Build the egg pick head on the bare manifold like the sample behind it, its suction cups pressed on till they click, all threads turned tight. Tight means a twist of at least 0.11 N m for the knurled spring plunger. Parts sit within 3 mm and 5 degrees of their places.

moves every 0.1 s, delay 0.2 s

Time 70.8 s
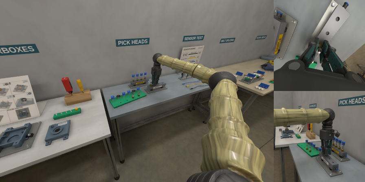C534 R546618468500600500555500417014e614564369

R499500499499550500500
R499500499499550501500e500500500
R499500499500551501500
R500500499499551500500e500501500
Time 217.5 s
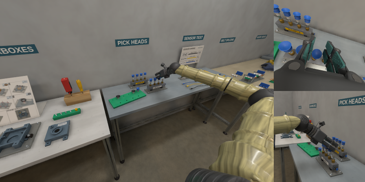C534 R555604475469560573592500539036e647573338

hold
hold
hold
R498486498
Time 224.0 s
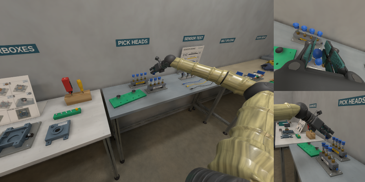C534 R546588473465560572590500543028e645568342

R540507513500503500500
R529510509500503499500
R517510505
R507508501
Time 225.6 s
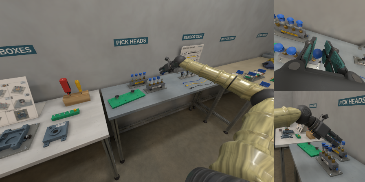C534 R562594477469561573592500539028e645572335

R501503500
R502504500
hold
hold
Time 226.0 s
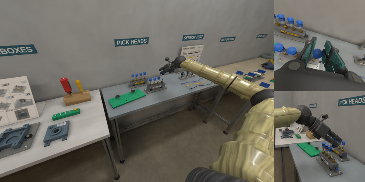C534 R563594478469561573592500539028e647572336

hold
hold
hold
hold
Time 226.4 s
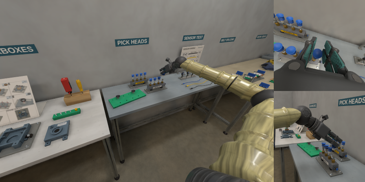C534 R565595478469561573592500539028e648573336

hold
hold
hold
R498499499
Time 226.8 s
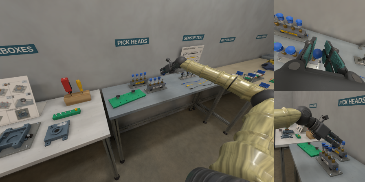C534 R565595478469561573592500539028e648573336

hold
R497498498
R496497498
R496497498
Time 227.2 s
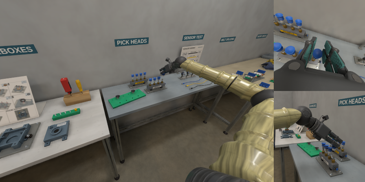C534 R564595478469561573592500539028e647572336

hold
hold
hold
hold
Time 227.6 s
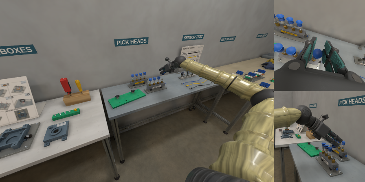C534 R563594477469561573592500539028e646572336

R499504500
R500508501
R500512500
R500514500
R500514500
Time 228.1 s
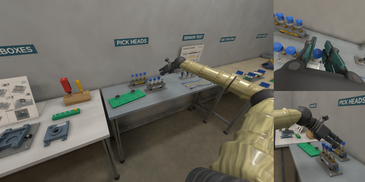C534 R563597478469561573592500539028e647572336

R500513499
R500510499
R499506499
R499503499
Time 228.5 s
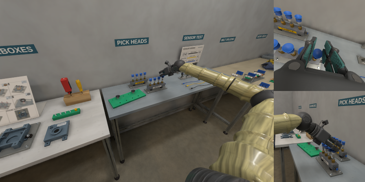C534 R564602478469560573592500539028e648573336

hold
hold
hold
R498505500
R498509500
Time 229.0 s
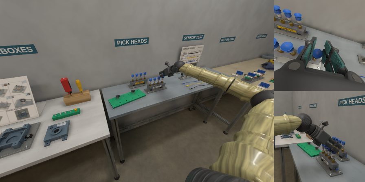C534 R564603478469561573592500539028e648573336

R498512501
R498514501
R498515501
hold
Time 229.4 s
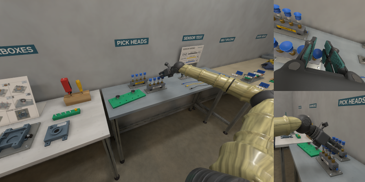C534 R564604479469560574592499539028e648574337

hold
hold
R497507501
R498500500
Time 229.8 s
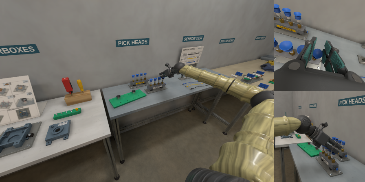C534 R566604480469560574592499539028e650574338

R498497500499500501500
R498495500
R497494499
hold
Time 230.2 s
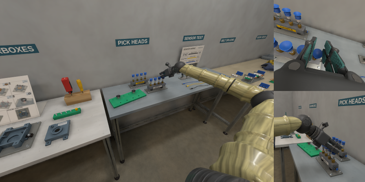C534 R566604479469561573592500539028e649574336

hold
R496496499501500500510
R497497499501500500507
hold
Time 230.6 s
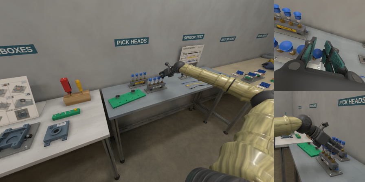C534 R564604478469561573592500539028e647574335

hold
hold
R498500499
hold
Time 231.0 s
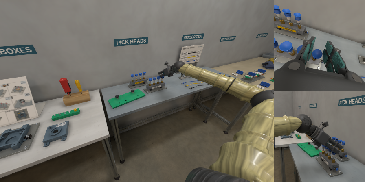C534 R563604478469560574592500539035e646574335

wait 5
R499501499
hold
hold
R499490499
R500476497
R502463490
R506458482500500500540
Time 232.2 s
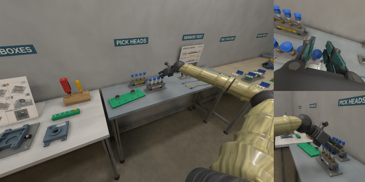C534 R563602478469560574592500539035e646573335

R509457475500500500540
R510461471500500500540
R511470473500500500539
R510479477
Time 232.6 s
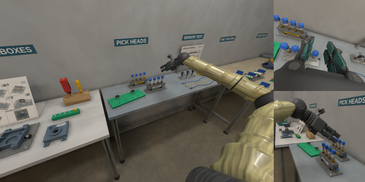C534 R566583469469560574592500539063e650576330

R507488483
R505495489
R502498494
R501500498
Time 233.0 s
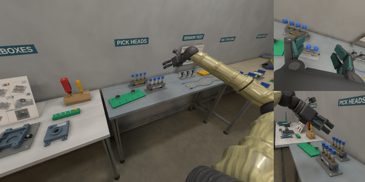C534 R571574461469560574592500539090e655580326

hold
hold
hold
hold
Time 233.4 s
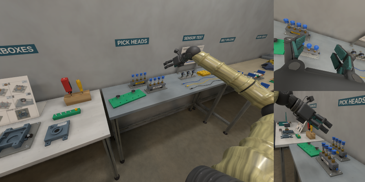C534 R573574460469560574592500539090e656580326

hold
hold
hold
hold
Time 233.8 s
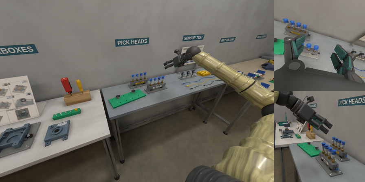C534 R573574461469560574592500539090e656580326

R498498498
hold
hold
hold
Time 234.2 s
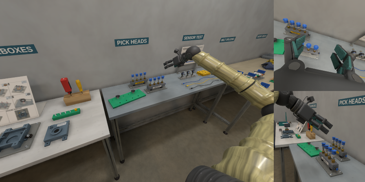C534 R572574460469560574592500539090e655580326

hold
hold
hold
hold
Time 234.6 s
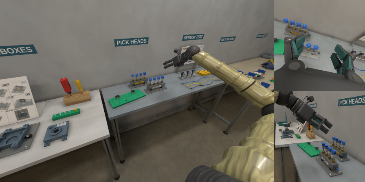C534 R571574460469560574592500539090e654580325

hold
hold
hold
hold
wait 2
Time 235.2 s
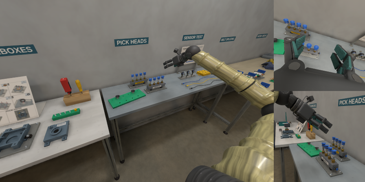C534 R571574460469560574592500539090e654580326

hold
hold
hold
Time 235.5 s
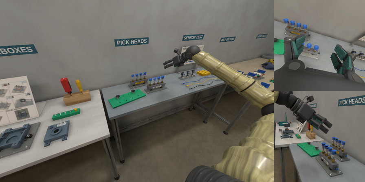C534 R572574460469560574592500539090e655580326

hold
hold
hold
hold
hold
hold
hold
R498499499
hold
hold
hold
hold
hold
hold
hold
hold
hold
hold
hold
hold
hold
hold
hold
hold
hold
hold
hold
hold
hold
hold
hold
hold
R499500499
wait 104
done
